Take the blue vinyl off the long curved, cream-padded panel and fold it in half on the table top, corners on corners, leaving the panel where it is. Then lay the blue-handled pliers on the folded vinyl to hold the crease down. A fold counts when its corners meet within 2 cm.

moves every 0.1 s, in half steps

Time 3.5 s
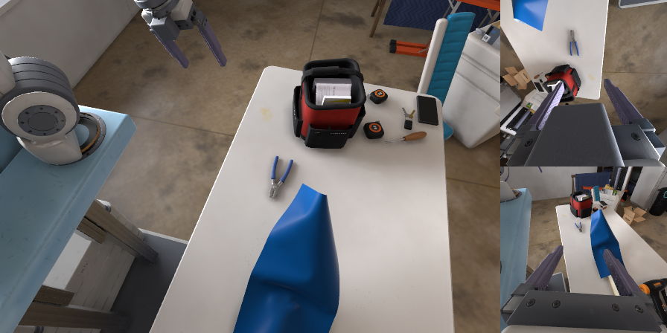C559 R436605228549547573581507441080e396507208 L472596372529594518406524526080e399499327

hold
L510504497498494501500
L524514491495486507500
L550528483489468512500
L577544472482452519496
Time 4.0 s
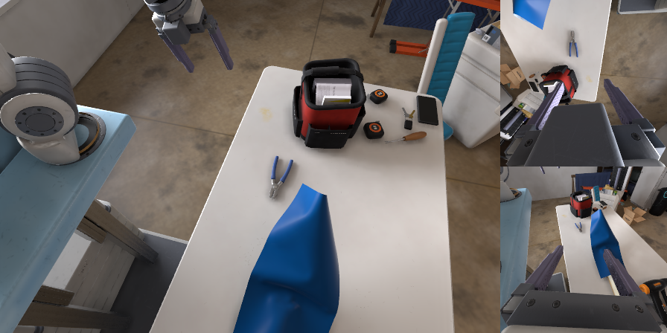C559 R436605228549547573581507441080e396507208 L476598370523596517403521516077e403499330

L601556463477436526500
L615564454474426528492
L621568449471420531500
L622568448471418531491
L620566448471418531500
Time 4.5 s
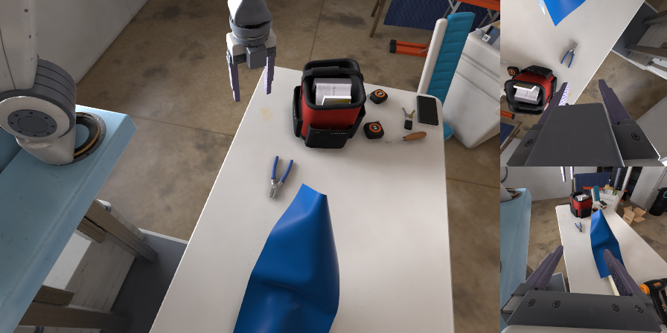C559 R436605228550547573581507441080e396507208 L499610361497600503407499464059e438505341

L617566448471418531491
L611564447471418531500
L608562447471418531492
L603560446471418531500
L597558445471418531492
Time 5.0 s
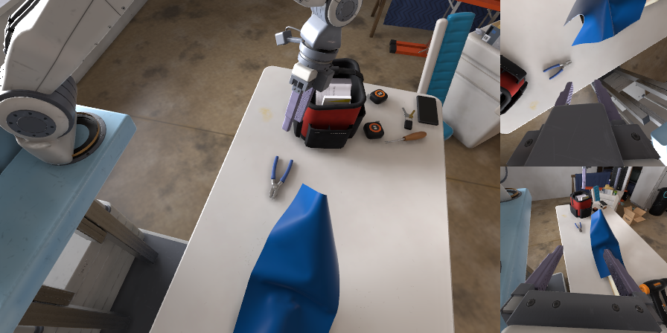C559 R436605228550547573581507441080e396507208 L521623350480595477444469423034e468527348

L590556446471418531500
L583554447471420531500
L574552448471420531500
L564550449471418531500
L554550449473420530500
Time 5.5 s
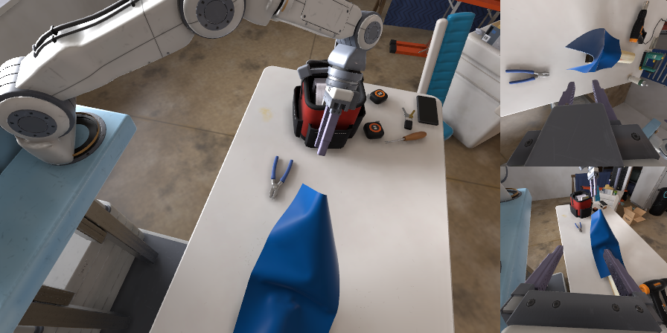C559 R436605228549547573581507441080e396507208 L536634340482583447500447415034e482552354

L544550447473426527500
L532544454479444522500
L518538462487466513500
L510526477
L502514486
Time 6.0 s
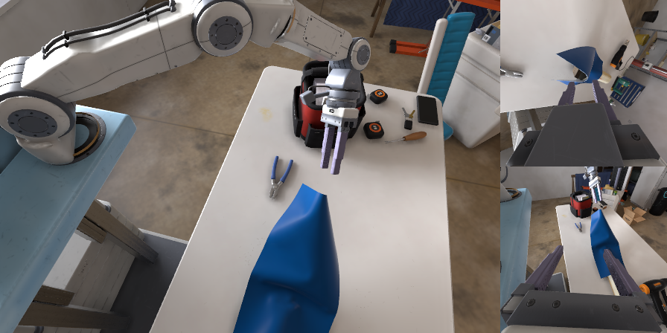C559 R436605228549547573581507441080e396507208 L541642332490575434532440427034e484561355

hold
hold
hold
L500502497500500500496
L496514483
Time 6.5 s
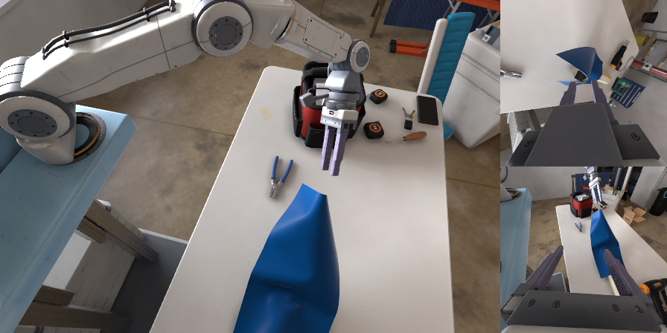C559 R436605228549547573581507441080e396507208 L541642332491575434532440427030e484561355

L493526465500500500497
L490536452
L491538451
L492538458
L493538462
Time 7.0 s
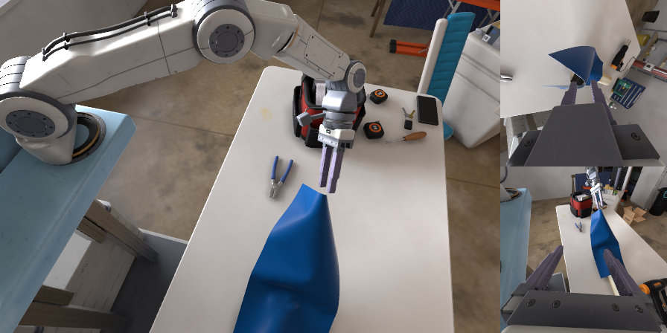C559 R436605228549547573581507441080e396507208 L540649323491575434532440427027e486561351

L494536467
L496534470
L498524478
hold
L499504496
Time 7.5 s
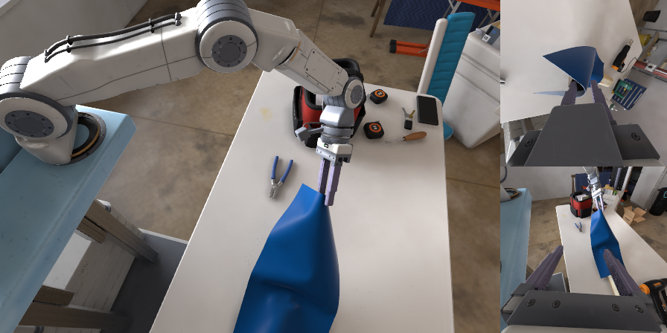C559 R436605228549547573581507441080e396507208 L539654318491575434532440427027e487564348

hold
hold
hold
L500500500500500500473
hold
hold
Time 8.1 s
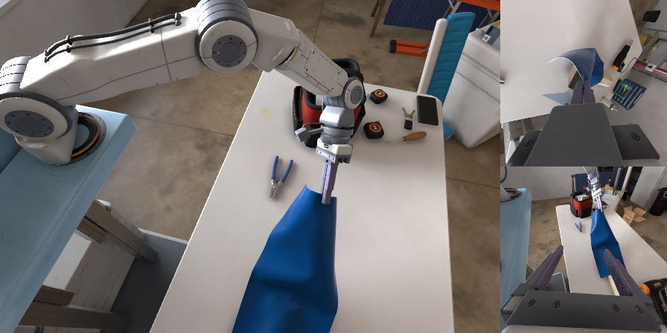C559 R436605228549547573581507441080e396507208 L539654318491575434532440427001e487564348

hold
hold
hold
hold
hold
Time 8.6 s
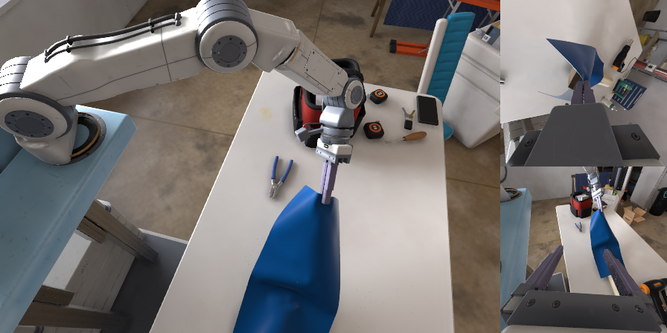C559 R436605228549547573581507441080e396507208 L539654318491575434532440427001e487564348

hold
hold
hold
L499488498
L496474495
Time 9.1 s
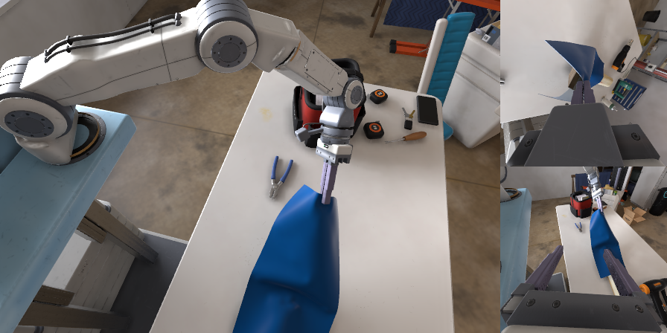C559 R436605228549547573581507441080e396507208 L539654318491575434532440427001e487564348

L489446493499500498500
L478422492499502496500
L466400496498504491500
L452388500497506490500
L438382509496506485500
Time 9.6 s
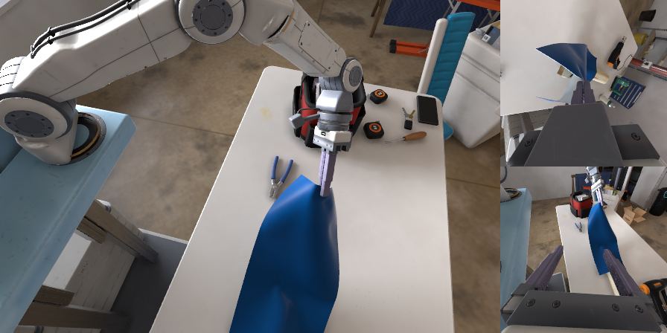C559 R436605228549547573581507441080e396507208 L536642317493575434529438427001e482548347

L427378517495508484500
L413378529494510479500
L402380537493512478500
L395384548492514473500
L393388552493514472500
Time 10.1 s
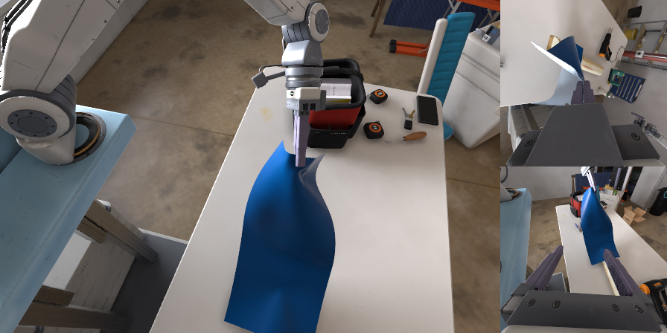C559 R436605228549547573581507441080e396507208 L518615322500573431514432428001e463523350

L397394554493514472500
L406402552492514473500
L418410551493512475500
L428418547493512478500
L438428542494510479500
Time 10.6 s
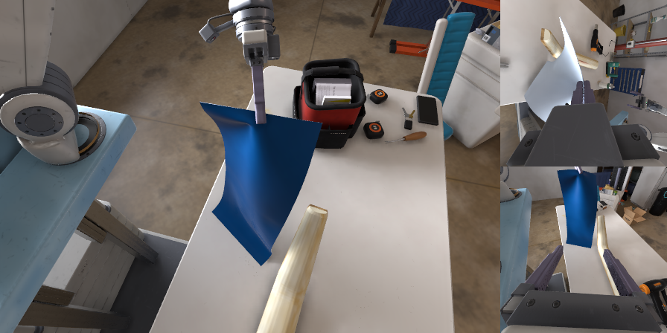C559 R436605228549547573581507441080e396507208 L500596333508569428495428431001e443509351

L448436537496510483500
L460444530496508485500
L469452525496506488500
L480460516497506490500
L489470512
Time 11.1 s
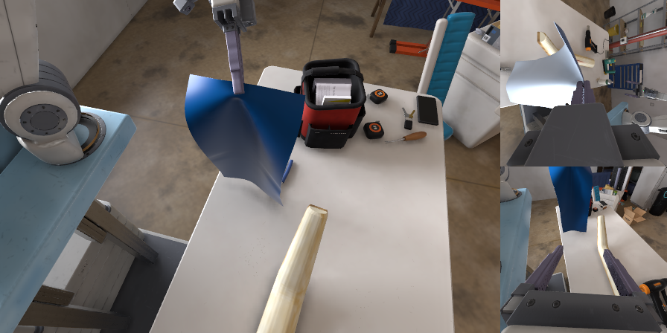C559 R436605228549547573581507441080e396507208 L492586339511566425485427433001e433505350

L495478507499502496500
L498486504
L500492503
hold
hold
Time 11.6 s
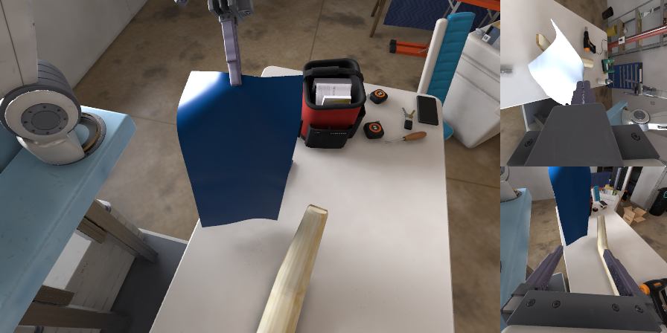C559 R436605228549547573581507441080e396507208 L491582340511565425482427434001e432504350

hold
hold
hold
hold
hold
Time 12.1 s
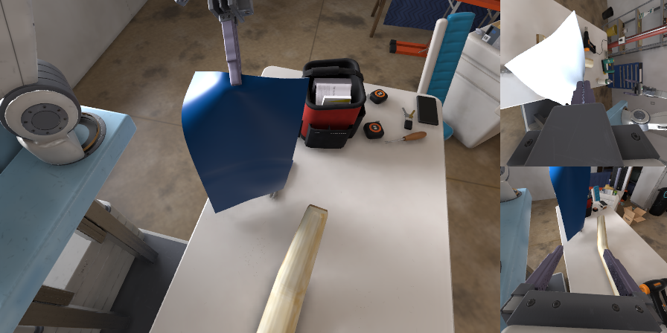C559 R436605228549547573581507441080e396507208 L491582340512565425482427434001e432504350

hold
hold
hold
hold
hold
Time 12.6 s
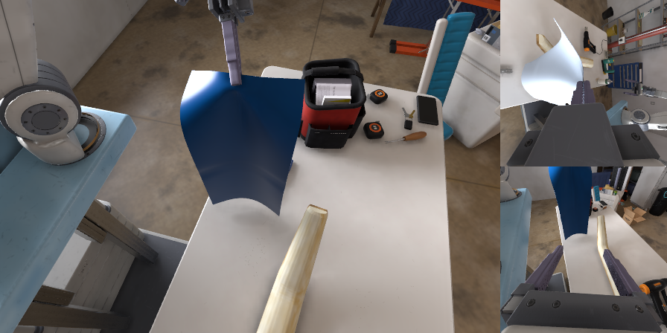C559 R436605228549547573581507441080e396507208 L491582340512565425482427434001e432504350

hold
hold
hold
hold
hold
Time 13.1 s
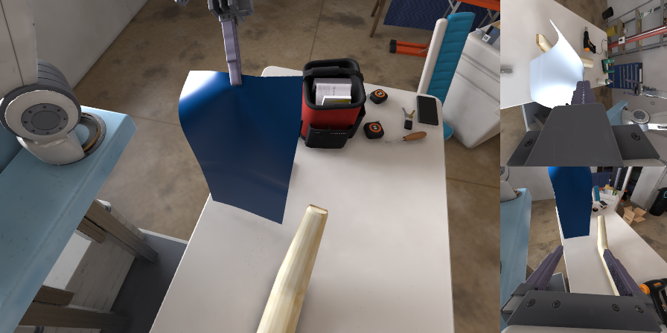C559 R436605228549547573581507441080e396507208 L491582340511565425482427434001e432504350

hold
hold
hold
hold
hold
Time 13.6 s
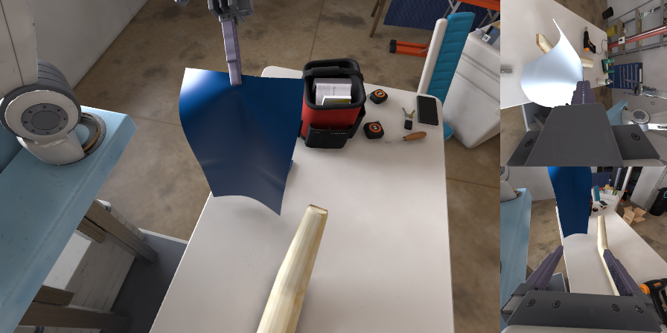C559 R436605228549547573581507441080e396507208 L491582340512565425482427434001e432504350

hold
hold
hold
hold
hold
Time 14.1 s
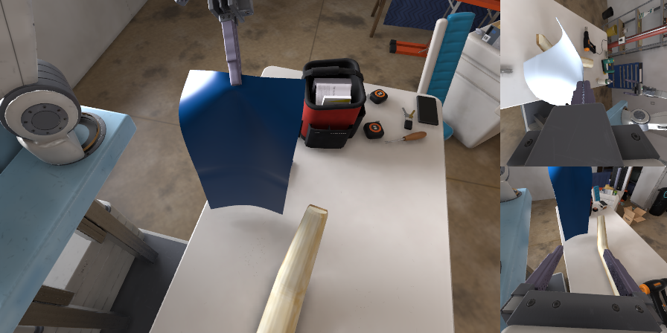C559 R436605228549547573581507441080e396507208 L491582340512565425482427434001e432504350

hold
hold
hold
hold
hold
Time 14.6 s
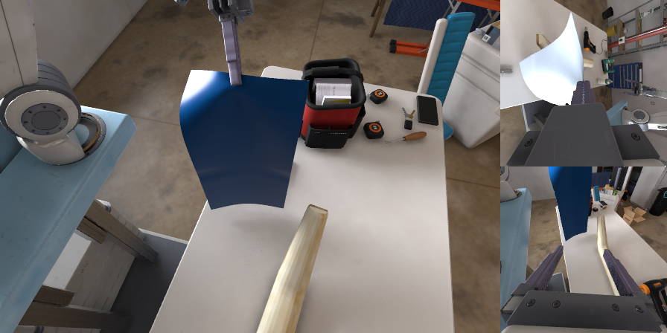C559 R436605228549547573581507441080e396507208 L491582340512565425482427434001e432504350

hold
hold
hold
hold
hold
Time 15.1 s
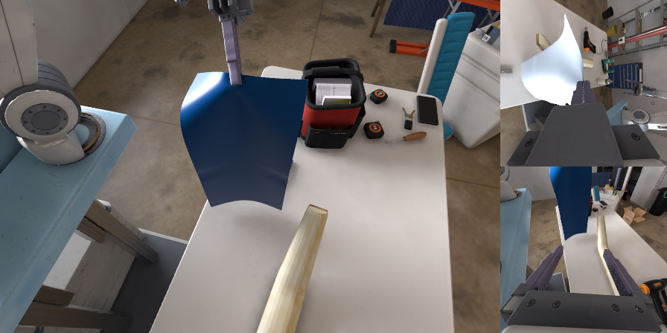C559 R436605228549547573581507441080e396507208 L491582340512565425482427434001e432504350

hold
hold
hold
hold
hold
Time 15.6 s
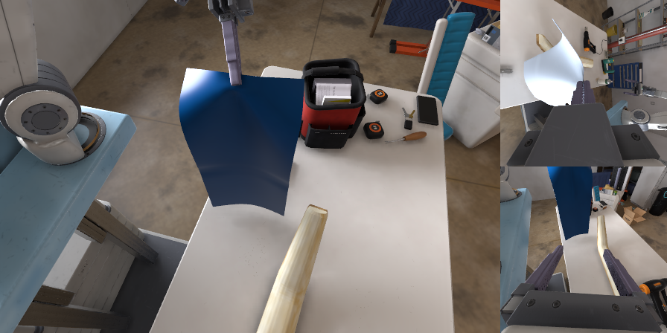C559 R436605228549547573581507441080e396507208 L491582340512565425482427434001e432504350

hold
hold
hold
hold
hold
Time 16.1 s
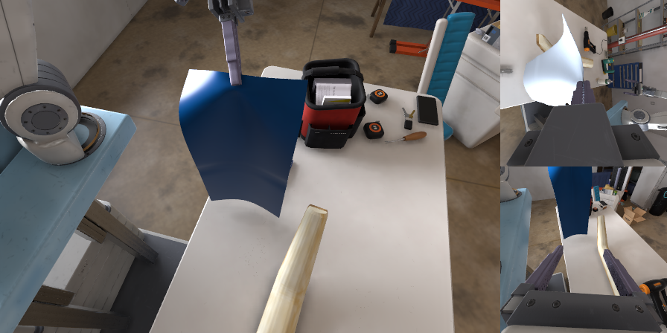C559 R436605228549547573581507441080e396507208 L491582340512565425482427434001e432504350

hold
hold
hold
hold
hold
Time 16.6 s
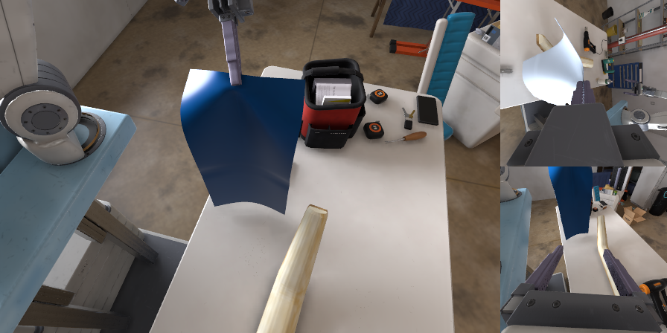C559 R436605228549547573581507441080e396507208 L491582340512565425482427434001e432504350

hold
hold
hold
hold
hold
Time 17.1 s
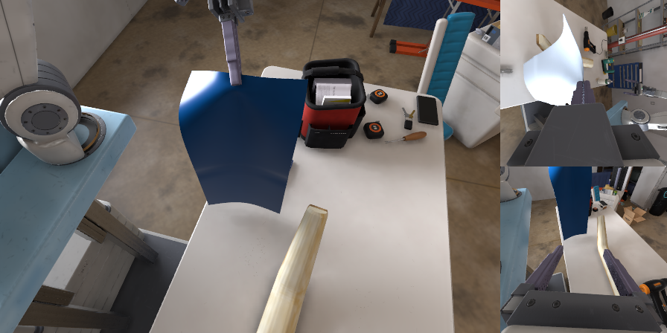C559 R436605228549547573581507441080e396507208 L491582340512565425482427434001e432504350

hold
hold
hold
hold
hold
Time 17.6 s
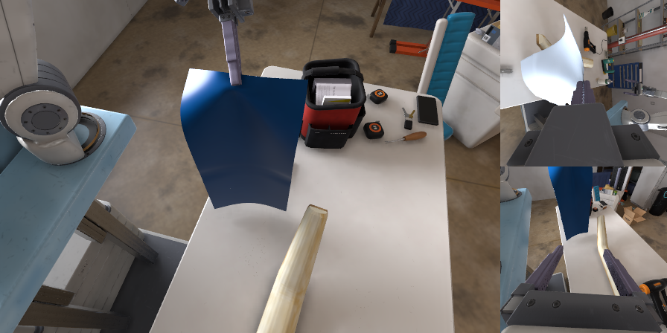C559 R436605228549547573581507441080e396507208 L491582340512565425482427434001e432504350

hold
hold
hold
hold
hold
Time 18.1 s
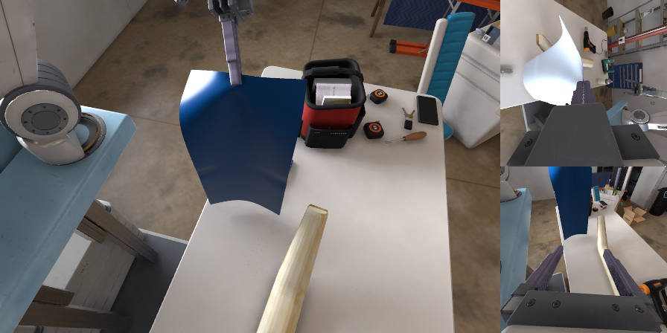C559 R436605228549547573581507441080e396507208 L491582340512565425482427434001e432504350

hold
hold
hold
hold
hold
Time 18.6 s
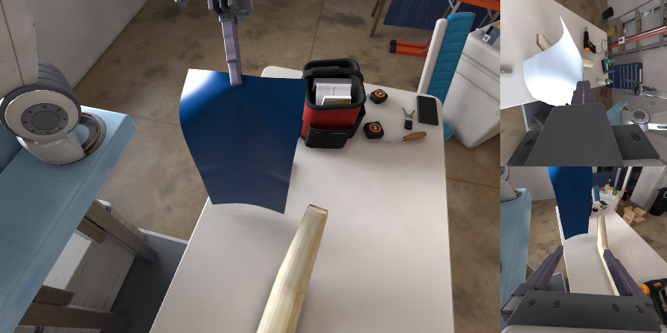C559 R436605228549547573581507441080e396507208 L491582340512565425482427434001e432504350

hold
hold
hold
hold
hold
